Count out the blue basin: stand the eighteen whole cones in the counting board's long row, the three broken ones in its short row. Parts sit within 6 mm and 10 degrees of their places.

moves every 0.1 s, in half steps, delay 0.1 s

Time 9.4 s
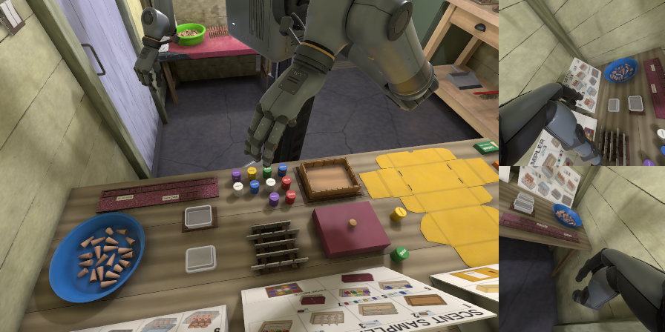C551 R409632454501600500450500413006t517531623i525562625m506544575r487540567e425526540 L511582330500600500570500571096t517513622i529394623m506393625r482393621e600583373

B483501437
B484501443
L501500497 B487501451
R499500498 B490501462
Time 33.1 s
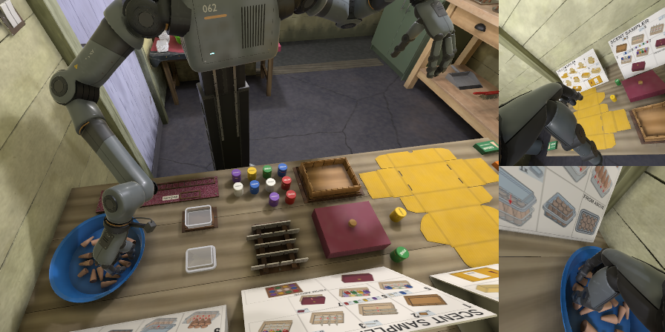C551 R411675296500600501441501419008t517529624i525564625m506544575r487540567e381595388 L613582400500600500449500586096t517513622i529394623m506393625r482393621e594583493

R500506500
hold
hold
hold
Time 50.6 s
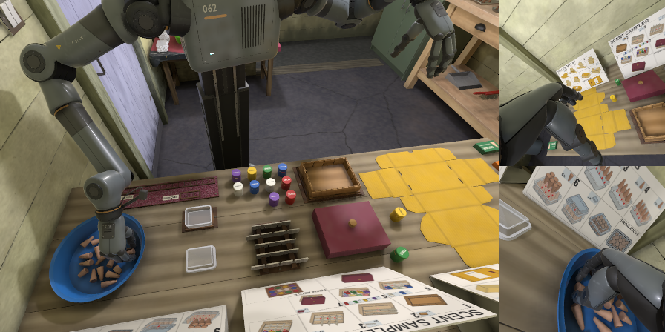C551 R412677304500600500506500400006t517531624i525562626m506544575r487540567e371580392 L613582400500600500449500586096t517513622i529394623m506393625r482393621e594583493

Rt500502499i500496499
Rt501503499i500495498m500500498r500500498
Rm500500497r500500497
Rt501504499
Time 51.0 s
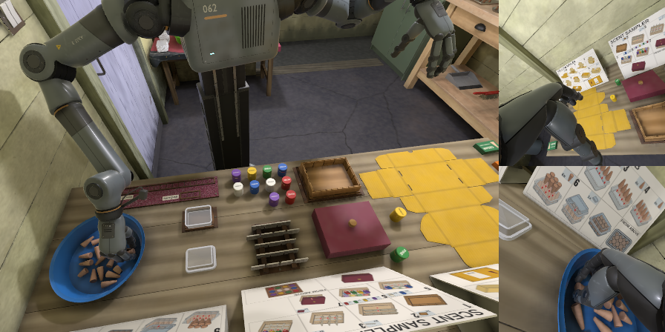C551 R411677305500600501506501400004t517531624i525560625m506544574r487540566e371580392 L613582400500600500449500586096t517513622i529394623m506393625r482393621e594583493

R500502500m500500497r500501498
hold
hold
R500496500
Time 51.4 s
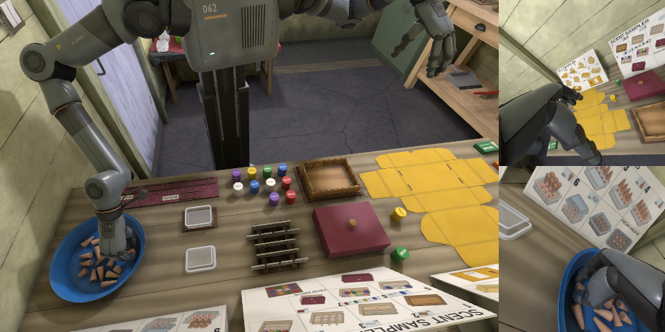C551 R411677305500600501506501400004t517531624i525560625m506544571r487541563e371580392 L613582400500600500449500586096t517513622i529394623m506393625r482393621e594583493

R500490500
R500476500
R500462504
R505444518
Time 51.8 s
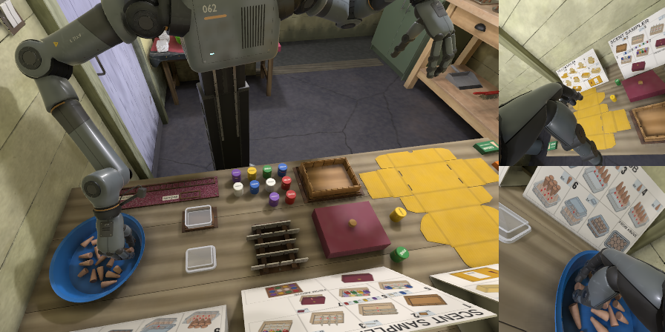C551 R411674305500600501506501400004t517531624i525560625m506544570r487541563e370577392 L613582400500600500449500586096t517513622i529394623m506393625r482393621e594583493

R513434536502504499500
R529450570502510499500
R542472600501514502500e486470535
R548488615501514502500e488492543
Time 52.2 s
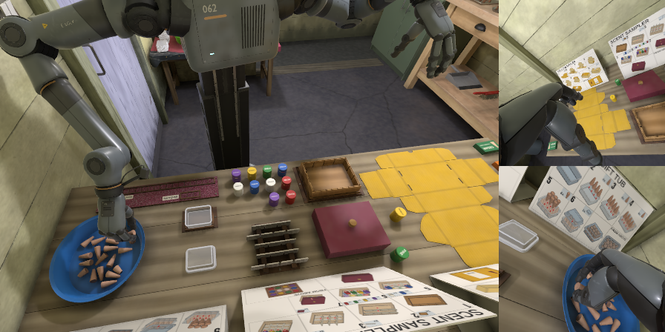C551 R416663316500600502502502400004t517531624i525560625m506544570r487541563e366566395 L613582400500600500449500586096t517513622i529394623m506393625r482393621e594583493

R548498616500514500500e491510548
R547514613502516499500e497540555
R543530603502514499500e504558556
R533550575500510500500e511568547
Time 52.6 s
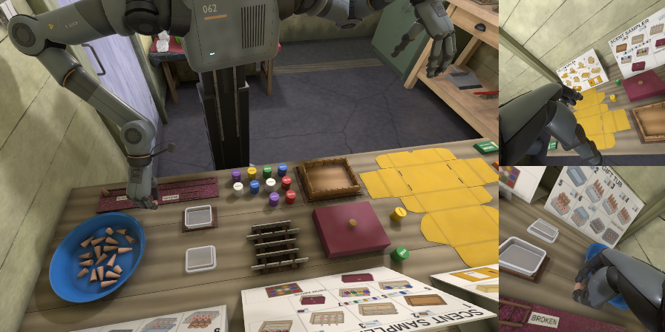C551 R427664341500600502490502400004t517531624i525560625m506544570r487541563e364568406 L613582400500600500449500586096t517513622i529394623m506393625r482393621e594583493

R521562543500506500500
R512554519
R503536507
R500518500
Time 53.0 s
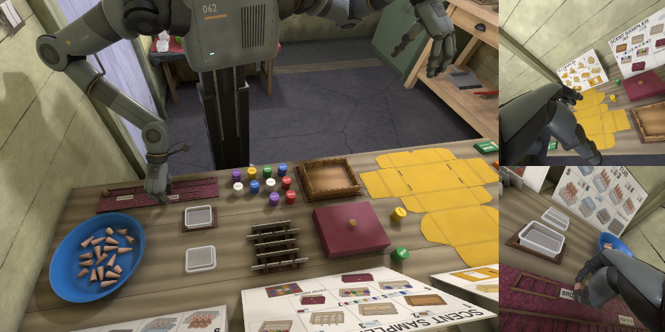C551 R431675350499600502487502401004t517531624i525560625m506544570r487541563e367581414 L613582400500600500449500586096t517513622i529394623m506393625r482393621e594583493

hold
hold
hold
Rt501503499i500498499m500500499r500500499
Rt500501500i500499500m500500499
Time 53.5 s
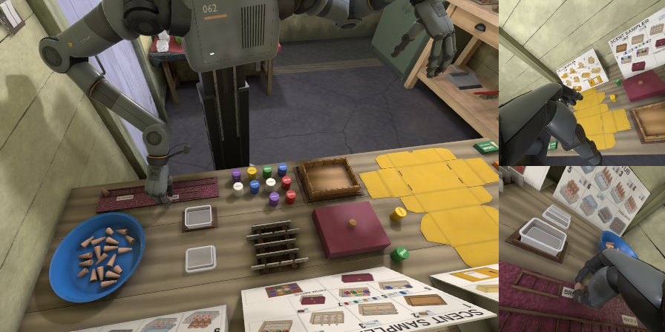C551 R431677350499600502487502401004t517531624i525560625m506544570r487541563e368583414 L613582400500600500449500586096t517513622i529394623m506393625r482393621e594583493

Rt500499500i500501500m500500501r500500501
Rt500498500i500501500m500500501r500500501
Rt500498500i500502500
Rt500498500i500502500
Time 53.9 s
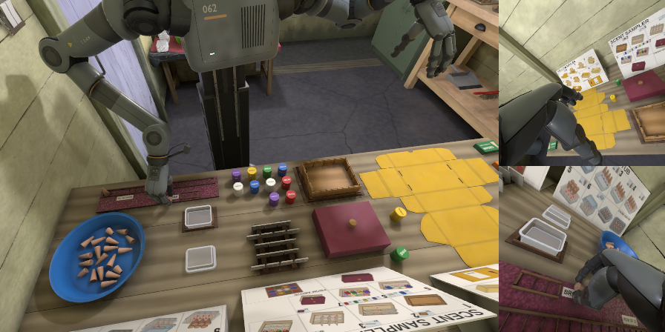C551 R431677350500600502487502401007t517529624i525562625m506544571r487541563e368583414 L613582400500600500449500586096t517513622i529394623m506393625r482393621e594583493

Ri500502500m500500501r500500501
Rm500500502r500499502
Rm500500503r500499503
Rm500500503
hold
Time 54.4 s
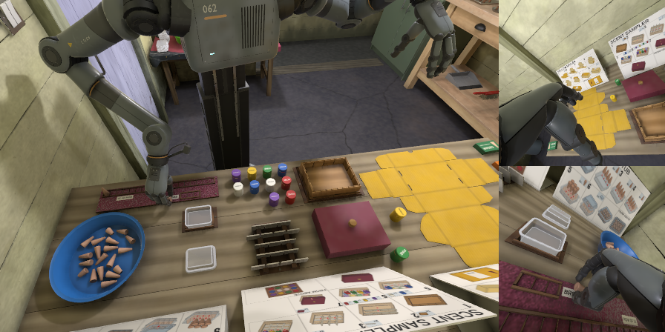C551 R431677350499600502487502401009t517528624i525564625m506544574r487540566e368583414 L613582400500600500449500586096t517513622i529394623m506393625r482393621e594583493

hold
R489504498513504478500
R477508496526508460500
R477506496524508461500e483442479
R485504495518506469500
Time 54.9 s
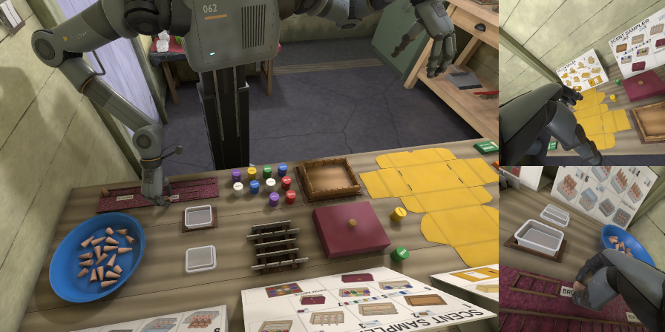C551 R429678350514598511485514402009t517528624i525564625m506544574r487540566e366577413 L613582400500600500449500586096t517513622i529394623m506393625r482393621e594583493

R492502497511504483500
hold
hold
hold
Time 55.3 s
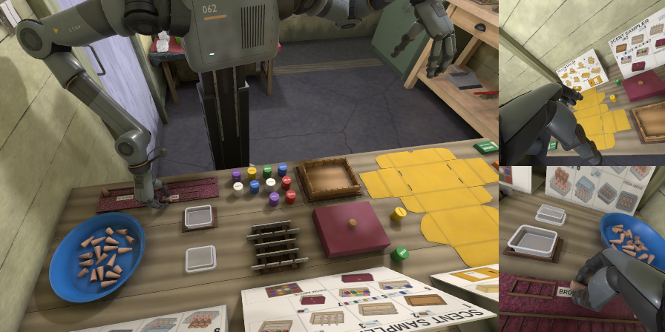C551 R427678349529594519484524404009t517528624i525564625m506544574r487540566e364571410 L613582400500600500449500586096t517513622i529394623m506393625r482393621e594583493

hold
hold
R501500497500504500500t500506500i499494500
R503498497500506500500
